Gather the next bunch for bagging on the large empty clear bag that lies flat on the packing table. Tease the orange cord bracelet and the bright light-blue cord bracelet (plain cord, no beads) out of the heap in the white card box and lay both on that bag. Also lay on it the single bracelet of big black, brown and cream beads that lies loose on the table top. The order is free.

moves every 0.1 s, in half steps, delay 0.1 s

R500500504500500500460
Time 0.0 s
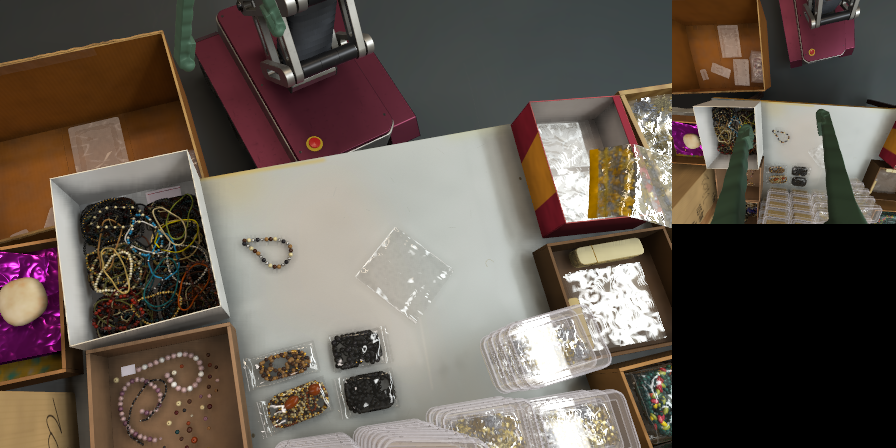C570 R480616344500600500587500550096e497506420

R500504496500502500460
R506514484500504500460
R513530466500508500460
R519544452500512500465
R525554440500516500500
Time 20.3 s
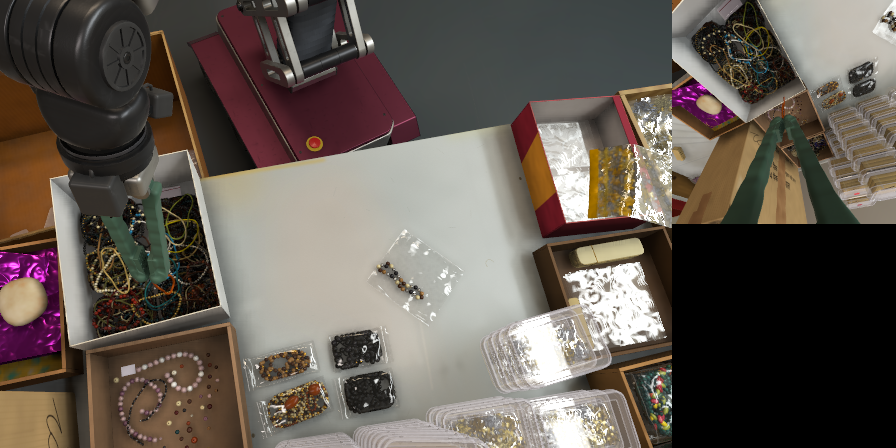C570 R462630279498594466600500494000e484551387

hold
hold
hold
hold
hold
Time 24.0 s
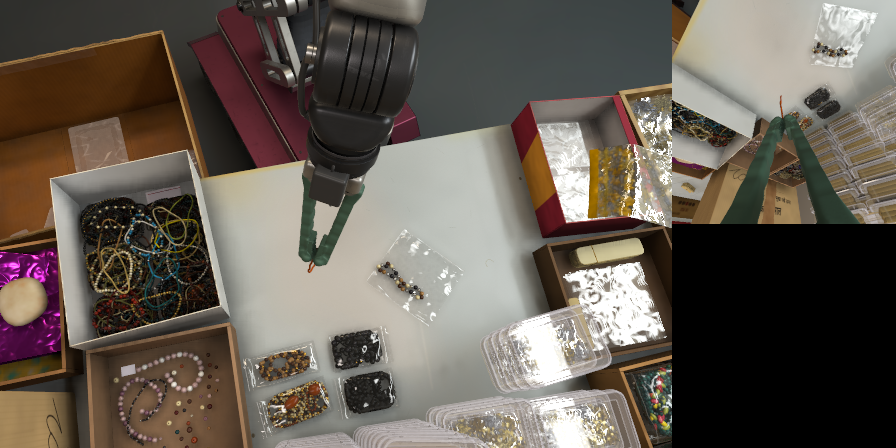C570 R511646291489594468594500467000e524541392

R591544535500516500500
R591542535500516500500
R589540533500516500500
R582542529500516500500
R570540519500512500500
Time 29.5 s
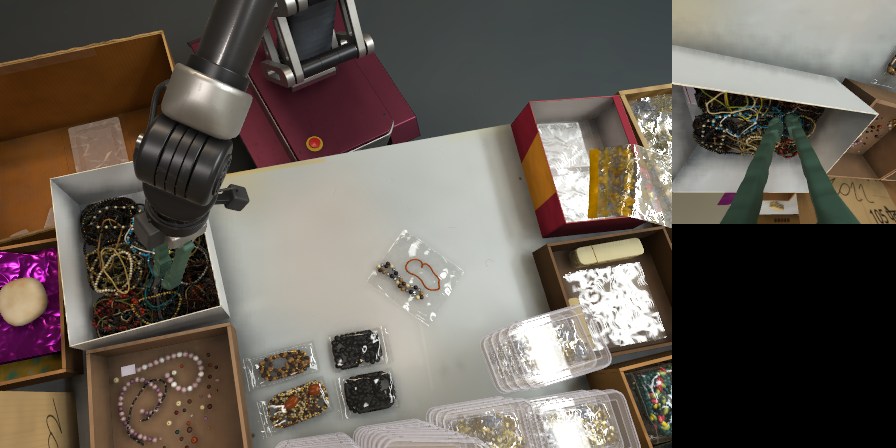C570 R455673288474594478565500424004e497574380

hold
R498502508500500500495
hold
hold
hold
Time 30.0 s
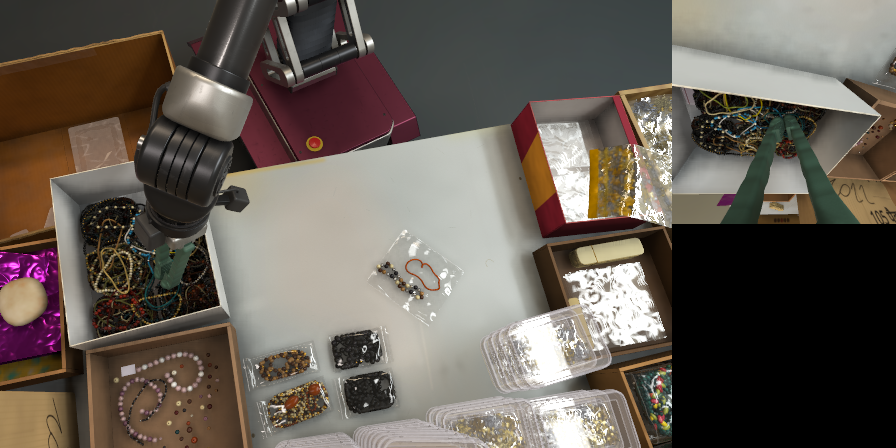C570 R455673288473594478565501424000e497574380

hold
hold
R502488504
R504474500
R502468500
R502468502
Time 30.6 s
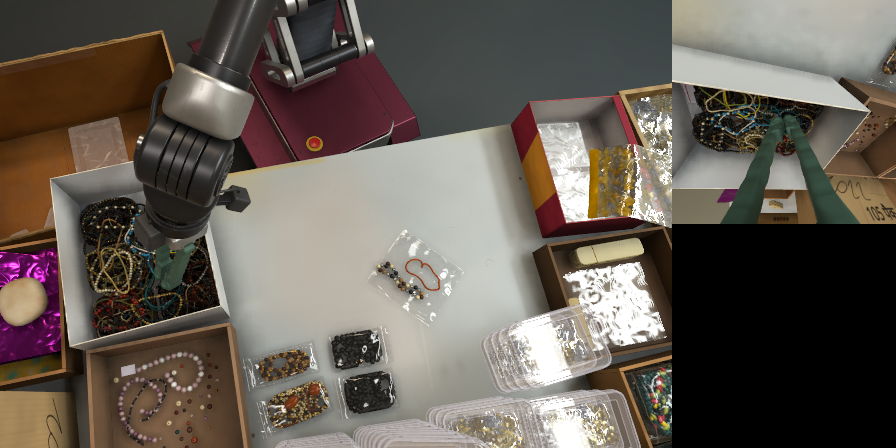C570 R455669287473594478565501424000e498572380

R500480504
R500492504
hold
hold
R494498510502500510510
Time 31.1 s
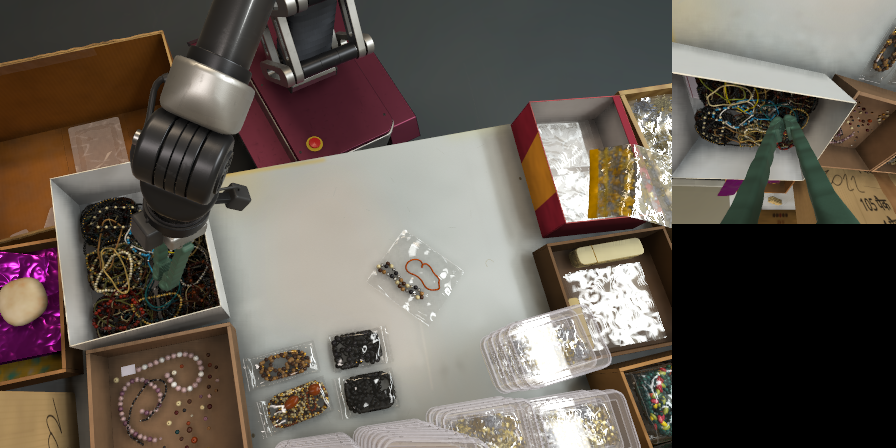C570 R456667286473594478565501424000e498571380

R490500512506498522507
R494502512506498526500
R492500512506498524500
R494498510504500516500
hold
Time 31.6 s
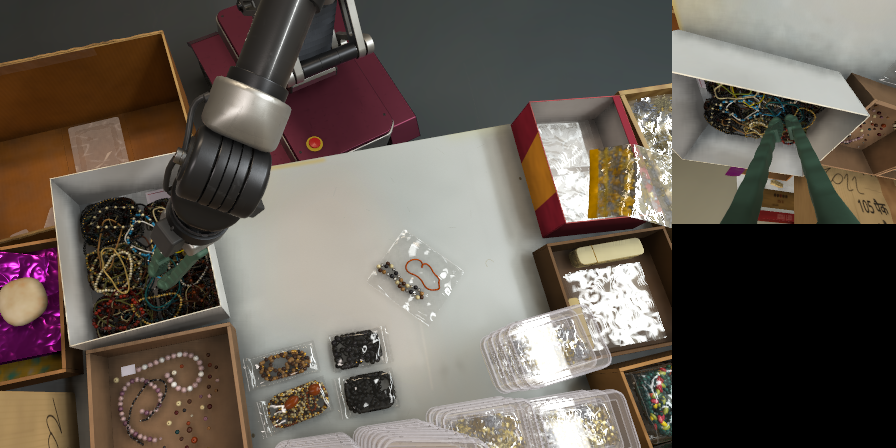C570 R454668287456588483564517425004e505578379

hold
R496496510
hold
hold
hold
R498504510
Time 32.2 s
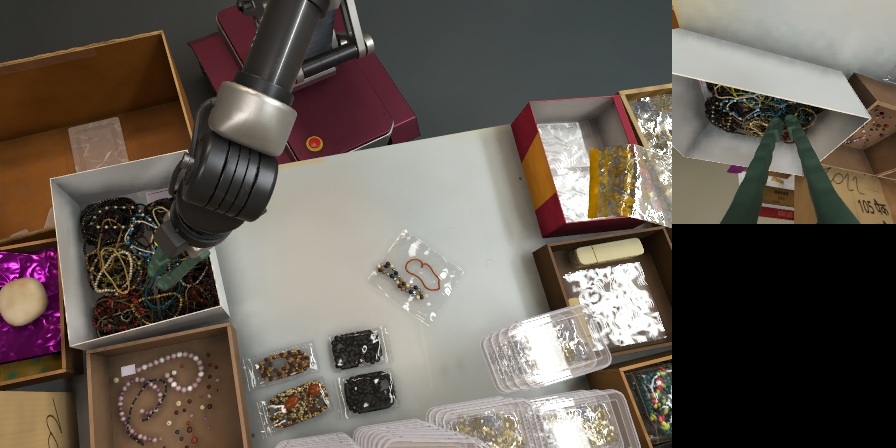C570 R454668287456588484563518425004e505578379

R500512510
R500516510
R498514510
R498512510
R498510510
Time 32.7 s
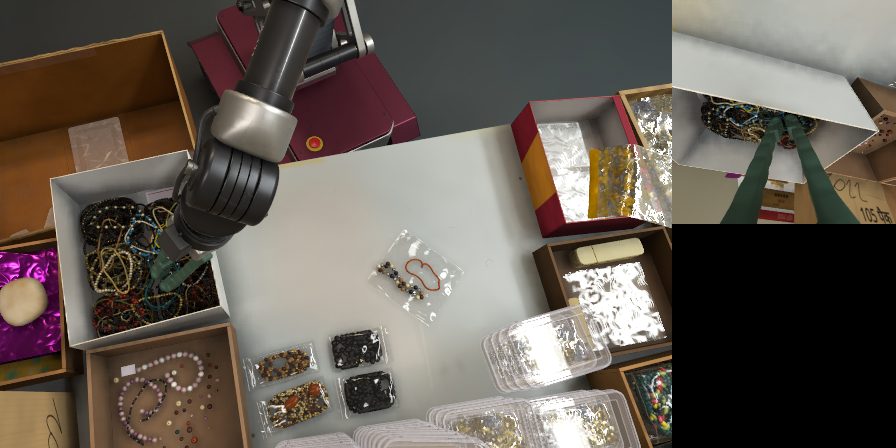C570 R454672287456588484563518425004e505582379

R498504510
hold
R498498510500500500495
hold
hold
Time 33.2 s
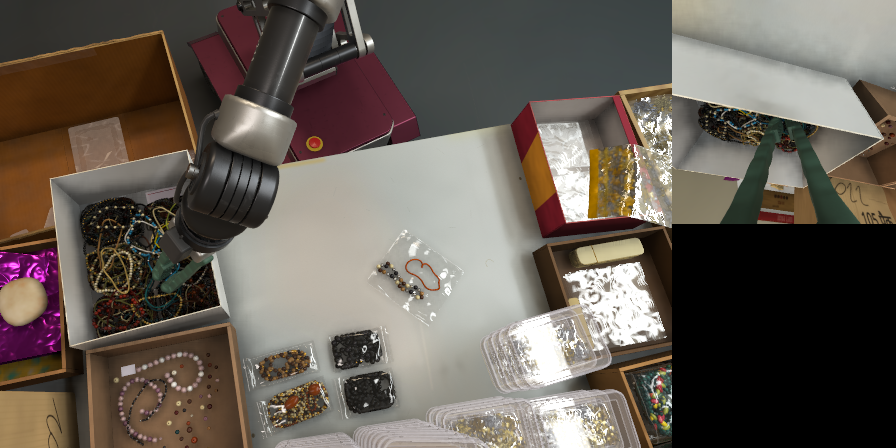C570 R454673287456588484563518425000e504583379

hold
hold
hold
R500484508
R504470506
R504464506
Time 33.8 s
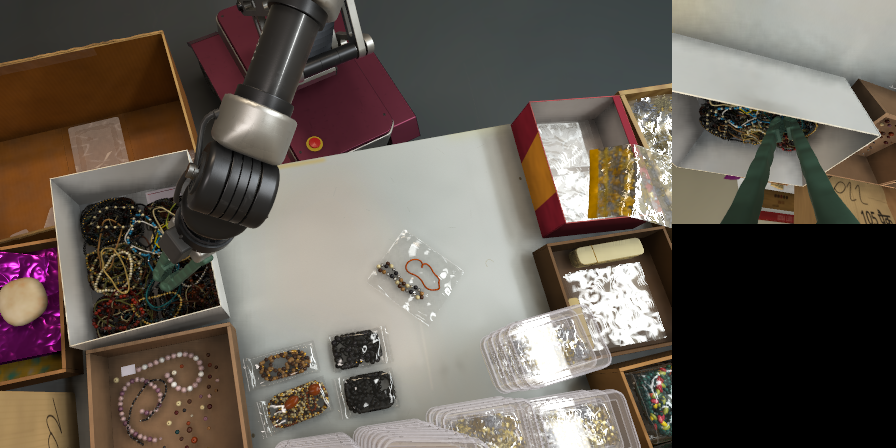C570 R455671287456588484563518425000e505581379

R502468508
R500480508
hold
hold
hold
hold
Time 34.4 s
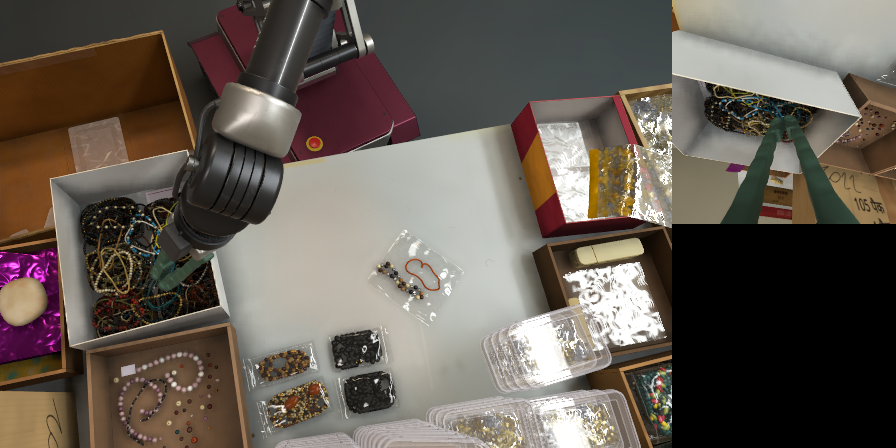C570 R455667286456588484563518425000e505579379

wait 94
R498494510498498498500
R500486502498494496500
R502474494500492496500
R504466490500488494500
R506462492500486494500
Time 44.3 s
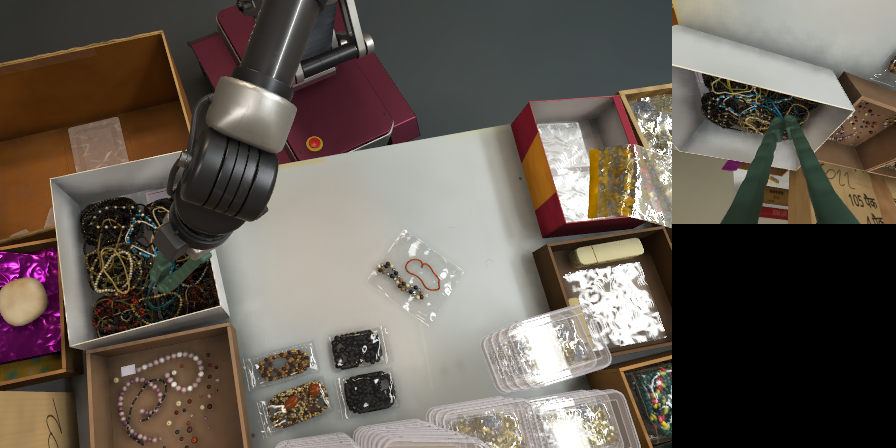C570 R456663284459589482567516428000e502577379

R506456494500484494500
R508456496498484492500
R512446498498482490500
R514434502498478490500
R516426506498476488500e486488500
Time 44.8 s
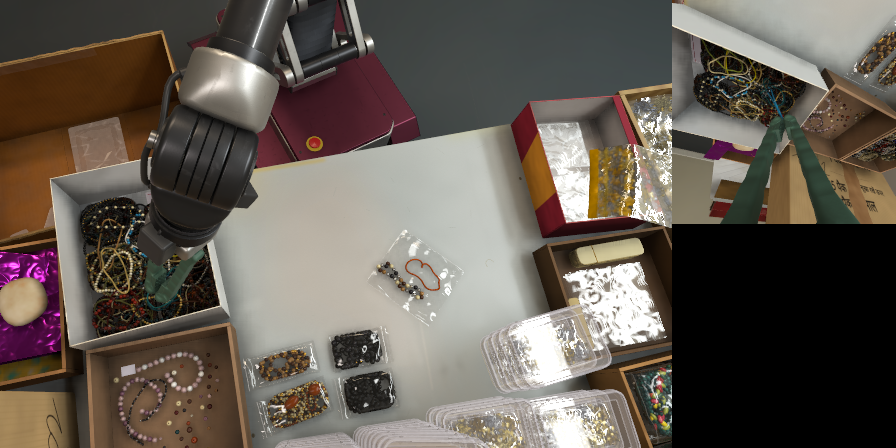C570 R459651279469592475579511439000e499567381

R518424508500474488500
R520430510500476488500
R514434510500478490500
R508450510500484492500
R506466510500490494500
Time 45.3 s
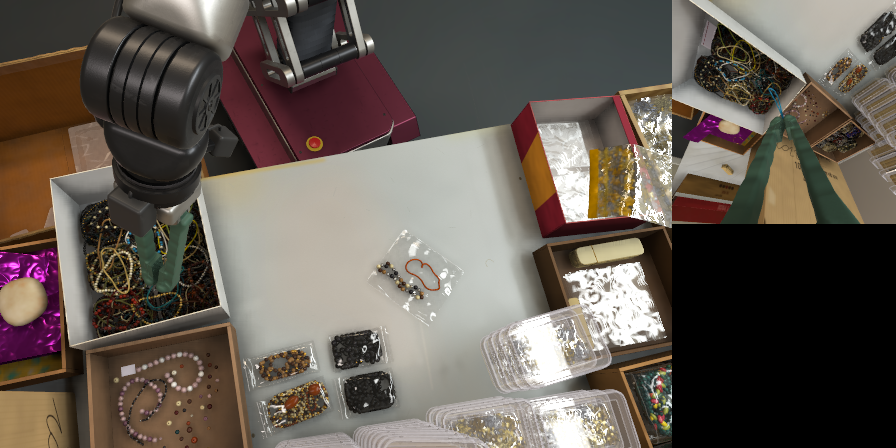C570 R463633279484594470591502458000e495554385

R504484508
R500494510500498498500
hold
hold
R500500508
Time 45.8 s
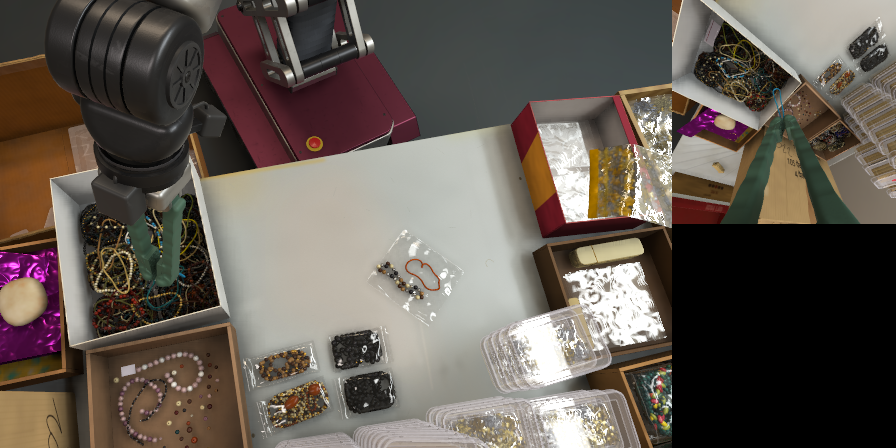C570 R464630279487594469592500462000e494552385

hold
hold
hold
hold
hold
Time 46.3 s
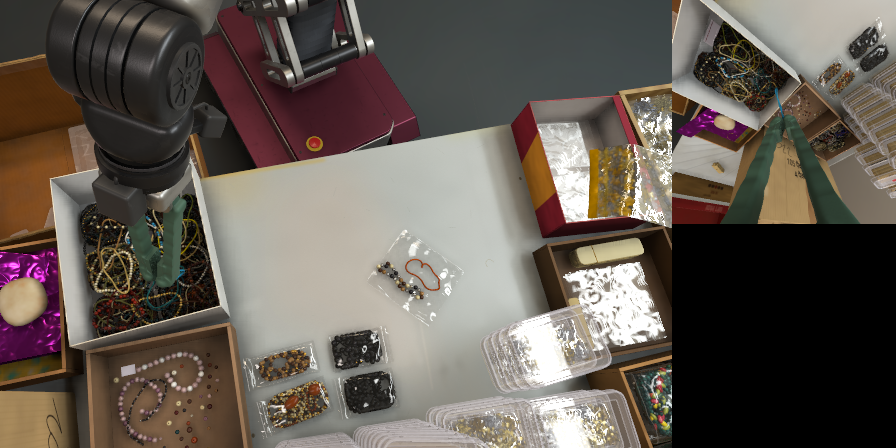C570 R464630279487594469592500462000e494553385

hold
hold
hold
hold
hold
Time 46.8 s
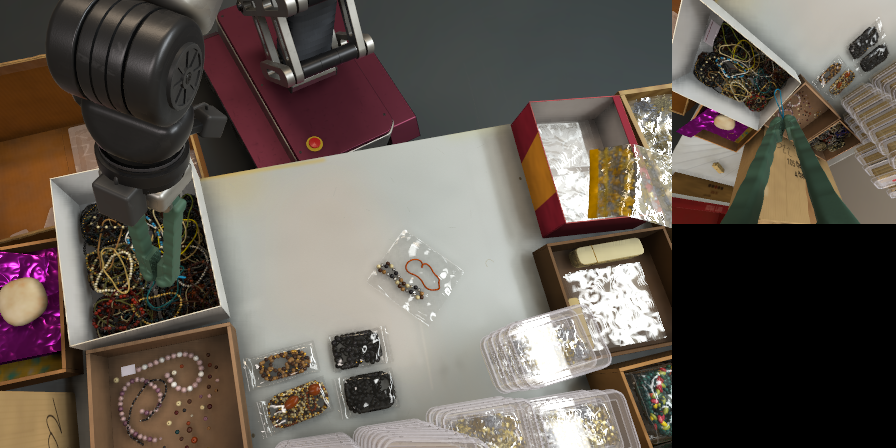C570 R464630279487594469592500462000e494553385

hold
hold
hold
hold
hold
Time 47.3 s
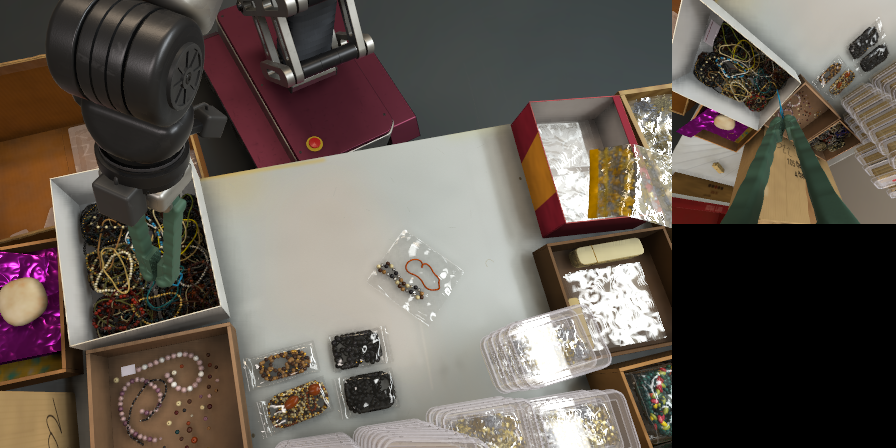C570 R464630279487594469592500462000e494553385

hold
hold
hold
hold
hold
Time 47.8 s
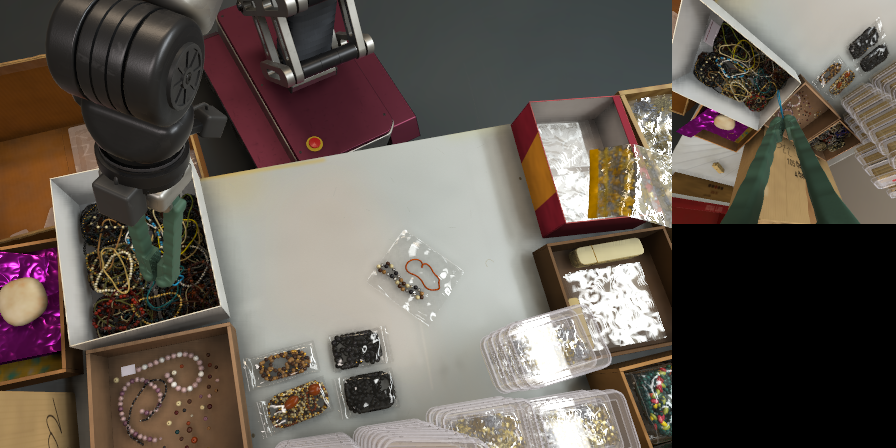C570 R464630279487594469592500462000e494553385

hold
hold
hold
hold
hold
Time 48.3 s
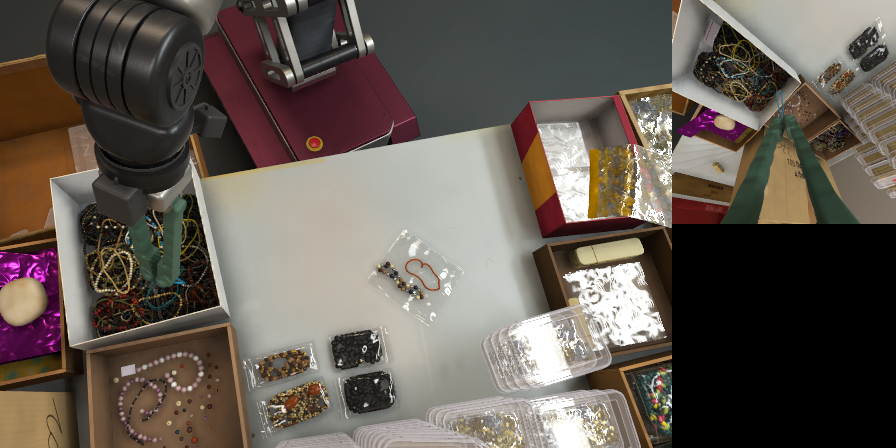C570 R464630279487594469592500462000e494553385

hold
hold
hold
hold
hold
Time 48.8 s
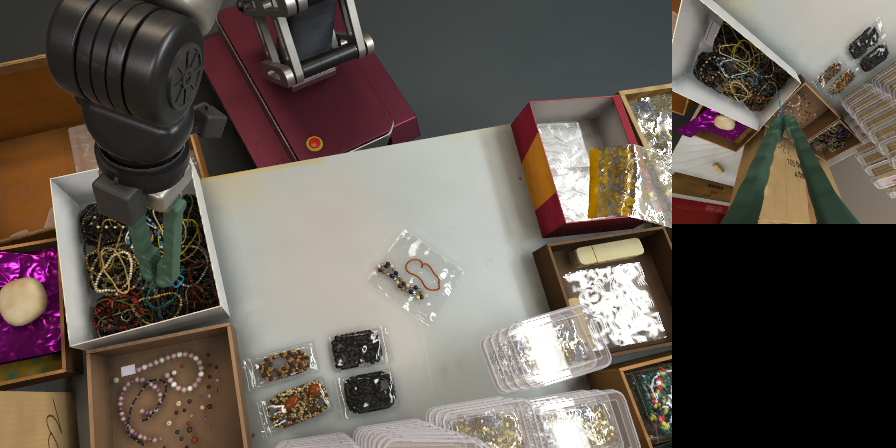C570 R464630279487594469592500462000e494553385

hold
hold
hold
hold
hold
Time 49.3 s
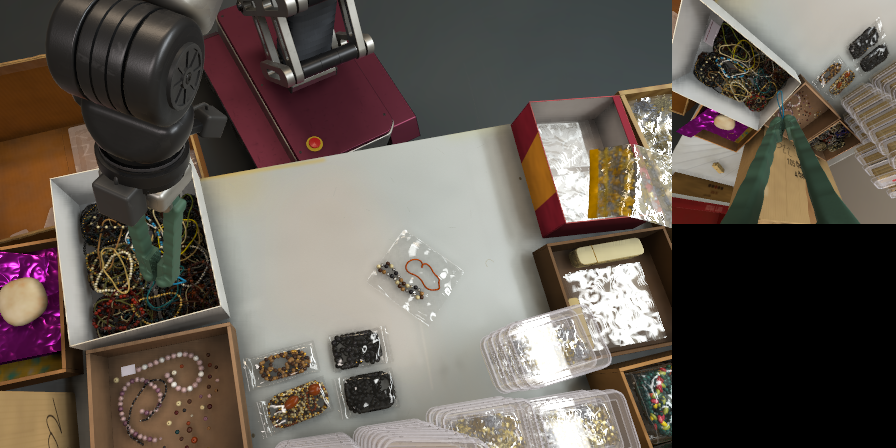C570 R464630279487594469592500462000e494553385

hold
hold
hold
hold
hold
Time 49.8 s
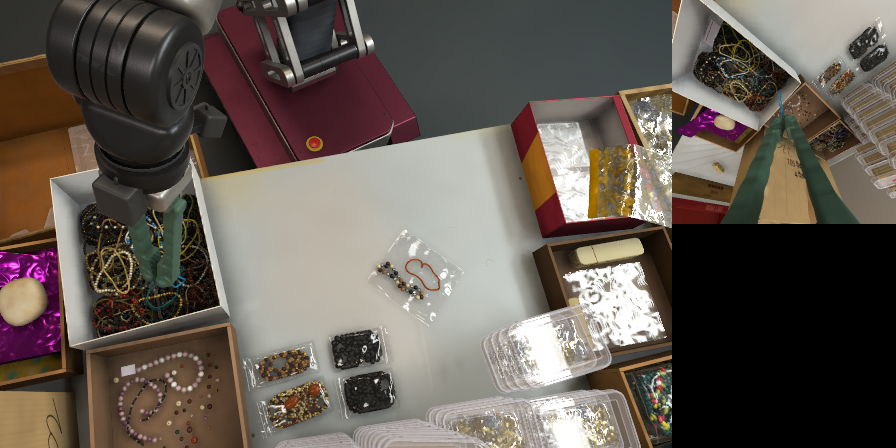C570 R464630279487594469592500462000e494553385

hold
hold
hold
hold
hold
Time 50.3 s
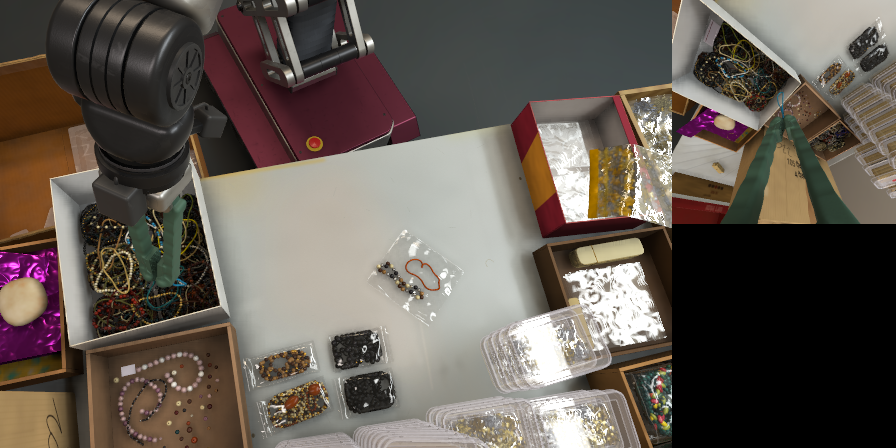C570 R464630279487594469592500462000e494553385

hold
hold
hold
hold
hold
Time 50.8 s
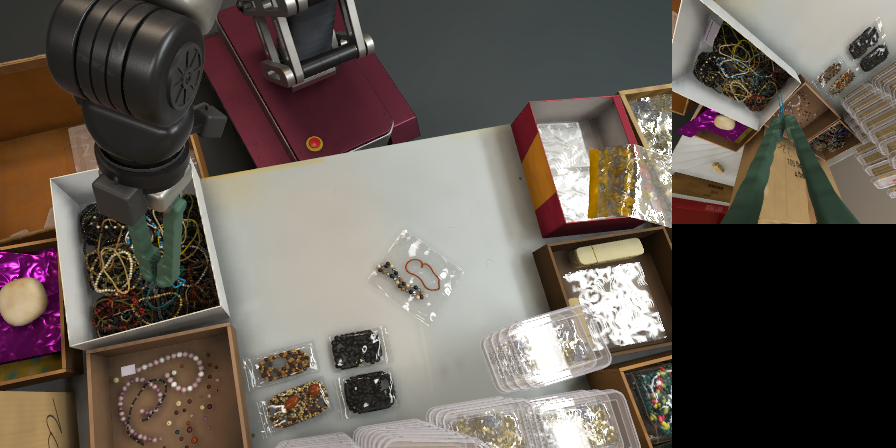C570 R464630279487594469592500462000e494553385

hold
hold
hold
hold
hold
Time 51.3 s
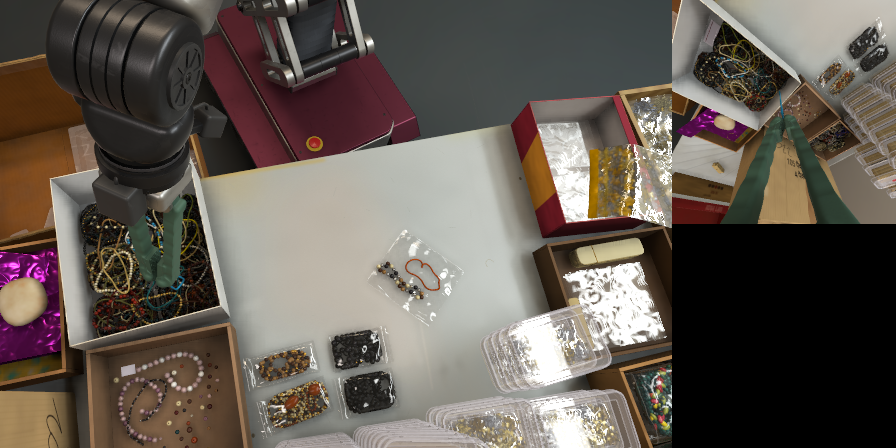C570 R464630279487594469592500462000e494553385

hold
hold
hold
hold
hold
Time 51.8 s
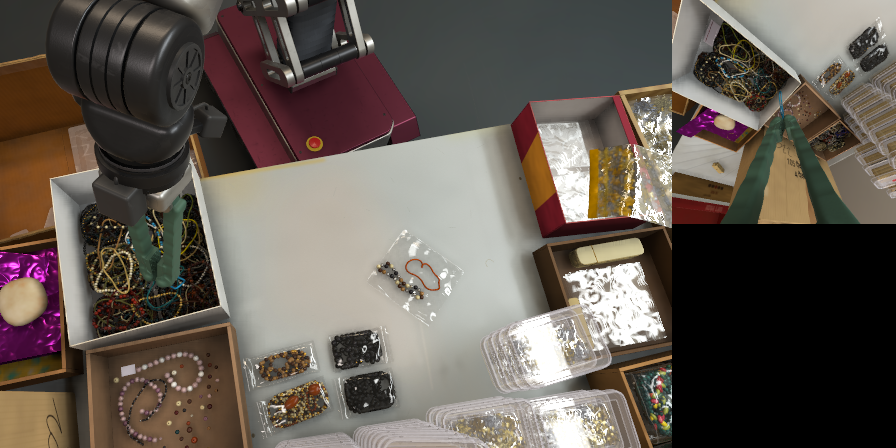C570 R464630279487594469592500462000e494553385

hold
hold
hold
hold
hold
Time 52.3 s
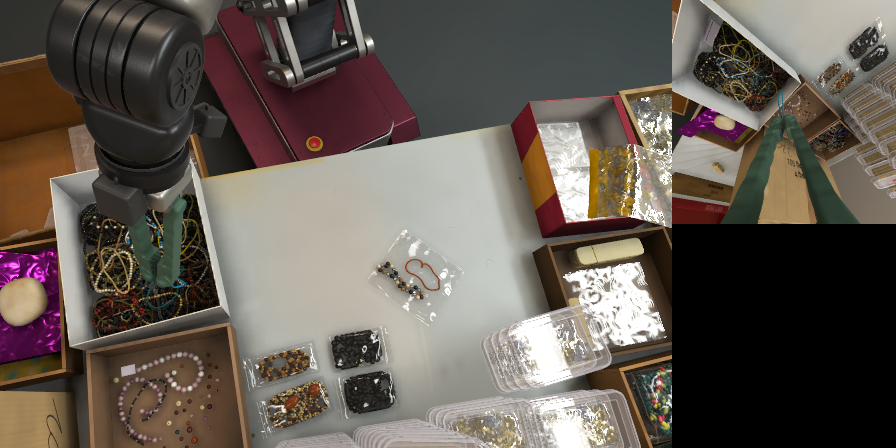C570 R464630279487594469592500462000e494553385

hold
hold
hold
hold
hold
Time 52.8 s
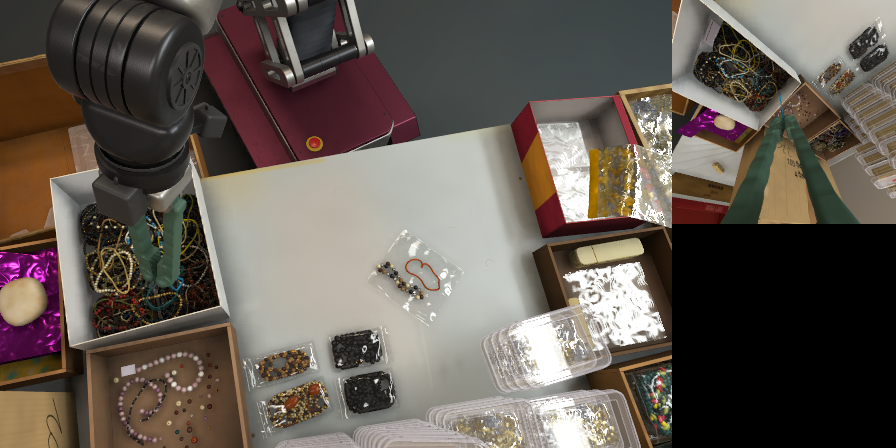C570 R464630279487594469592500462000e494553385

hold
hold
hold
hold
hold
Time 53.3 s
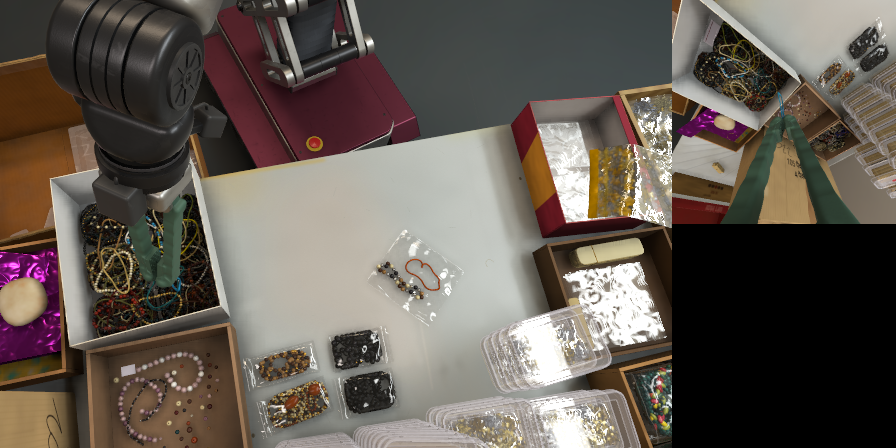C570 R464630279487594469592500462000e494553385

hold
hold
hold
hold
R514500512
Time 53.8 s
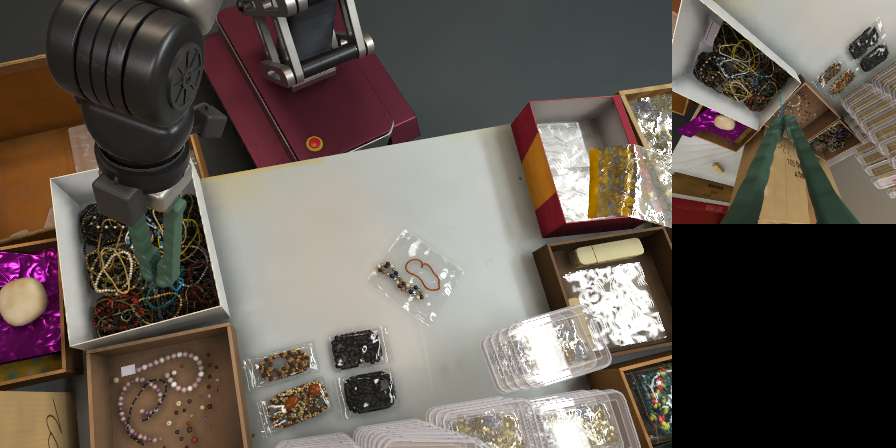C570 R464630279487594469592500462000e494553385

R532502513498502500500
R556504515498504502500
R572508519500504502500
R584516523500504500500
R590520527500504500500
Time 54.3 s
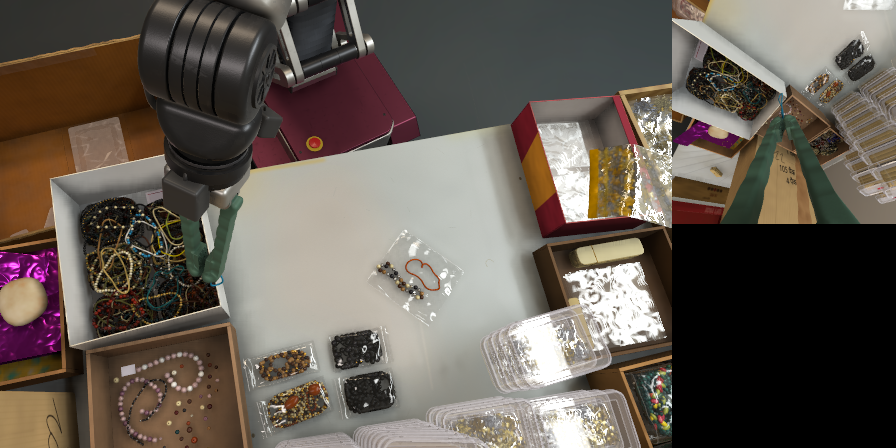C570 R480633282486594469591500459000e507546387

R597526532500504500500
R595530532500504500500
R591536535500506500500
R587536537500506500500
R591536539500504500500
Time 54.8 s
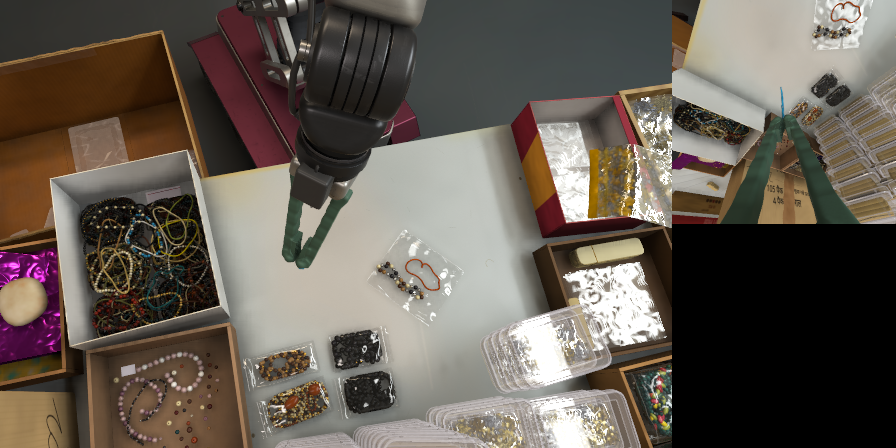C570 R506642290484594469589500455000e526543392

R589534537500504500500
R589536537500504498500
R589536537500506498500
R585534537500506500500
R583536533500504500500
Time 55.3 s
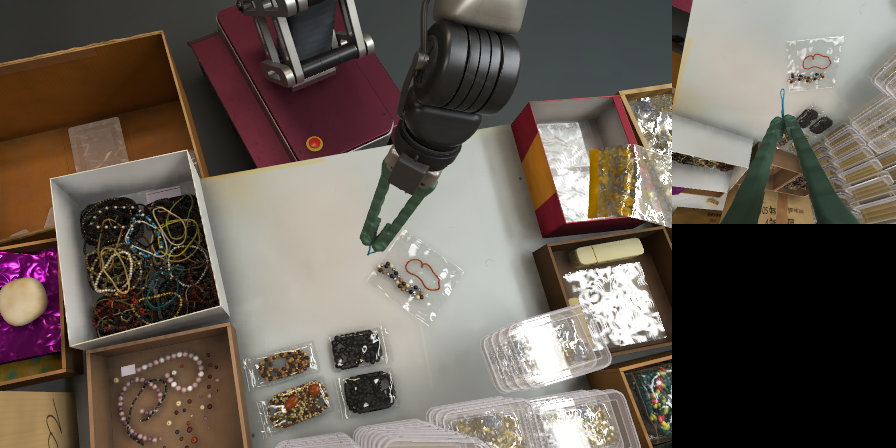C570 R531652299483594470587500451000e543545397

R568536523
R550532509500502500500
R540536497
R532538485
R528538482
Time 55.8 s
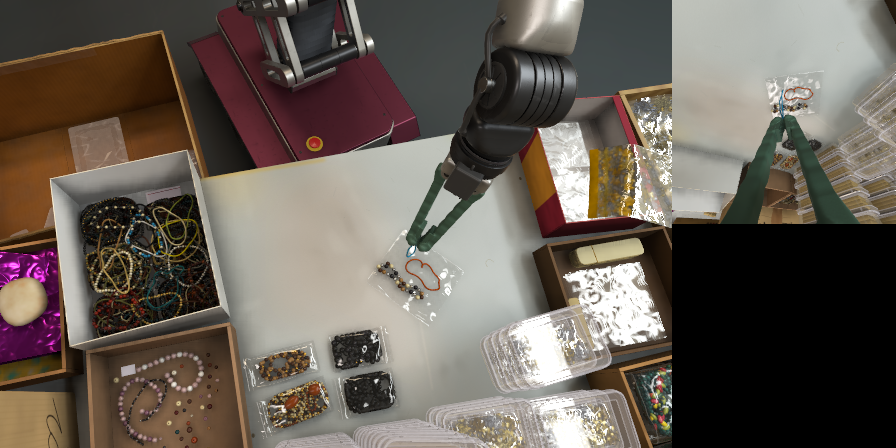C570 R546663299482594470586501449000e552556397

R524536482
R526538484
R526538484
R526538484
R524536486
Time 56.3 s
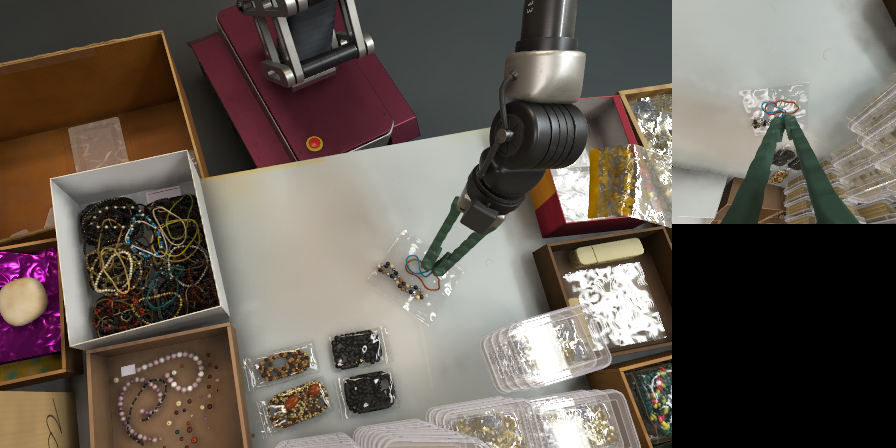C570 R553674293482594471586501449000e552572393

R520530492500500498500
R510522498500500500516
R500508504500500500500
hold
hold
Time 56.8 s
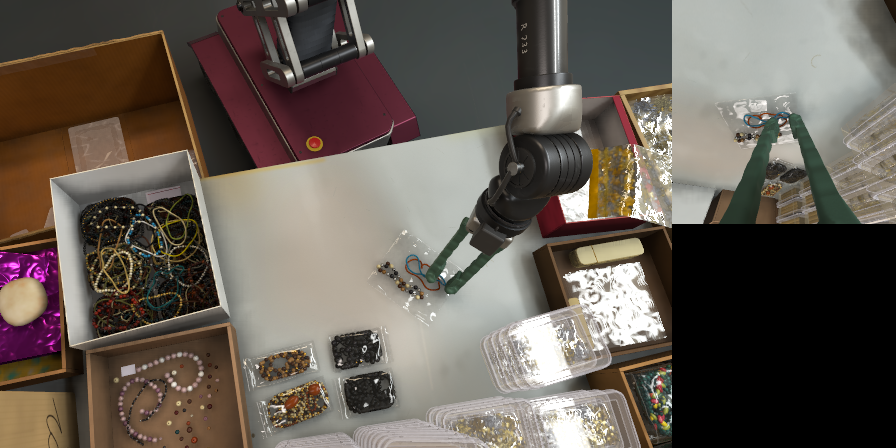C570 R557680290482594472586501449016e550583391

hold
hold
hold
hold
R492482512
R492462512498500500524
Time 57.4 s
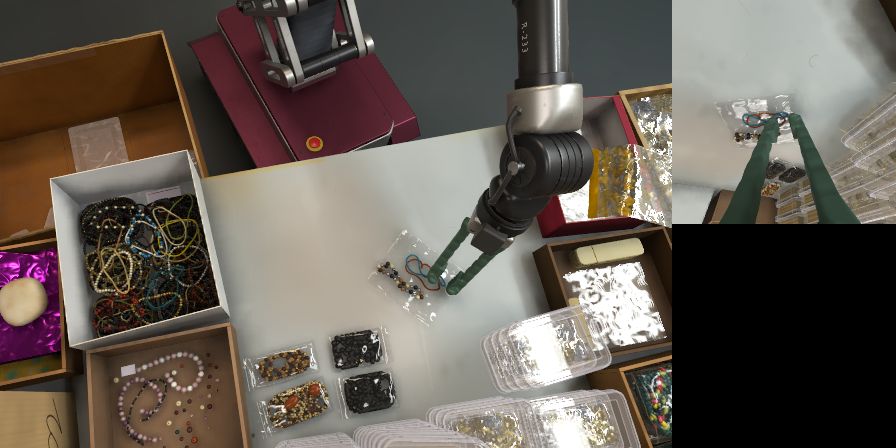C570 R557679290482594471586501449016e550582391

R490442514
R486428518
R480416526
R477412534e506460514
R481416534
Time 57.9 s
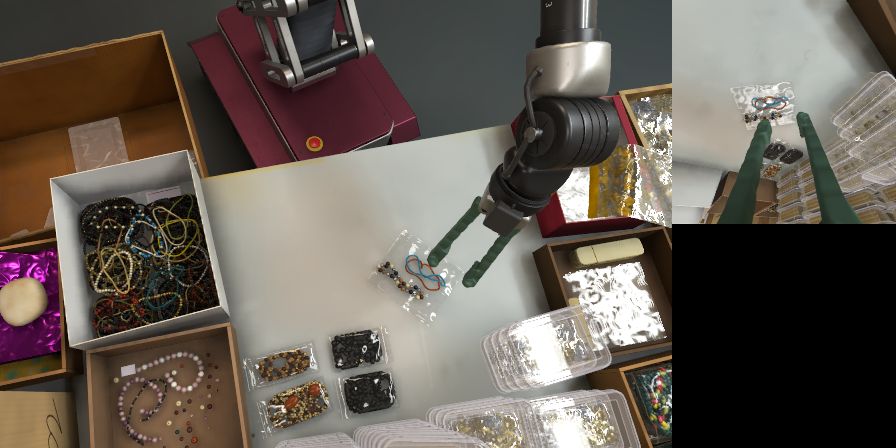C570 R556661293483594470586500450040e554561397

R484430530
R486450520
R490466514
R494482510
hold
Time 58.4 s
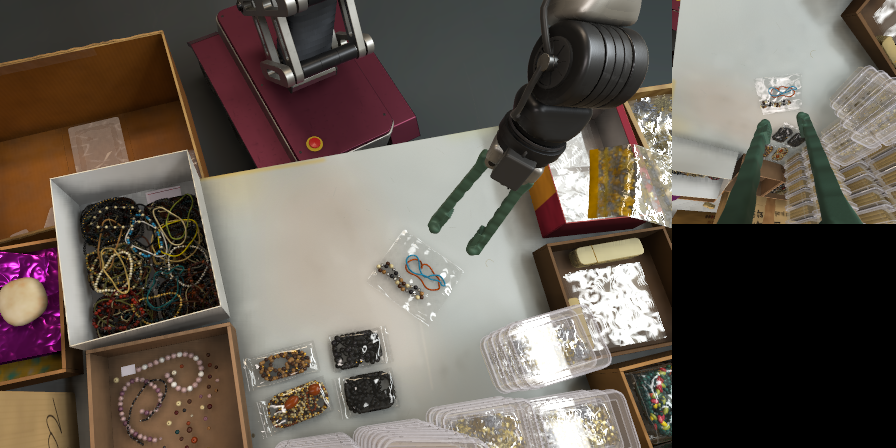C570 R553647299483594470586500449040e555549402

hold
hold
hold
hold
hold
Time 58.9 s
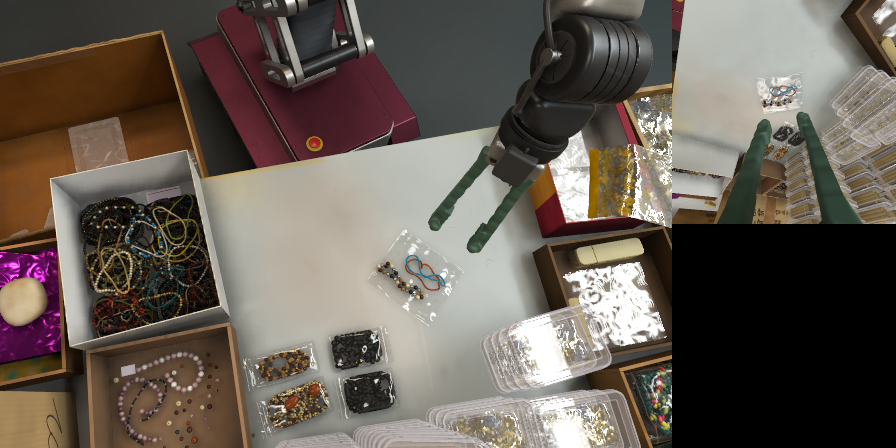C570 R552647299482594471586500449040e555550402

hold
hold
hold
hold
hold
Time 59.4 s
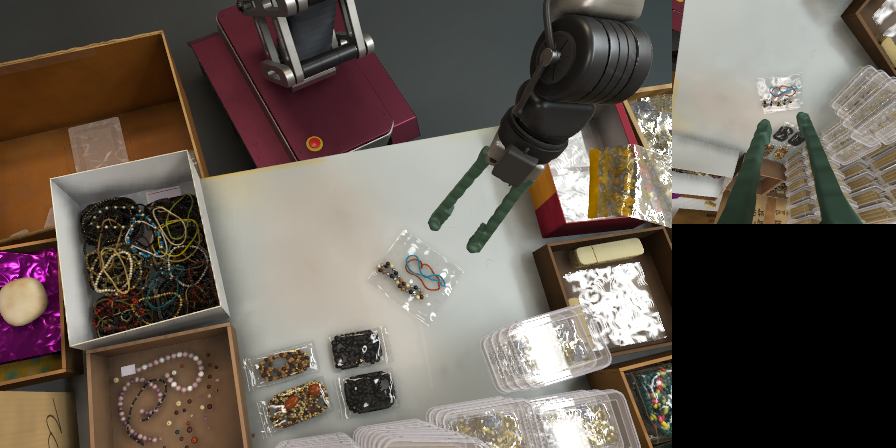C570 R552647299482594471586500449040e555550402

done
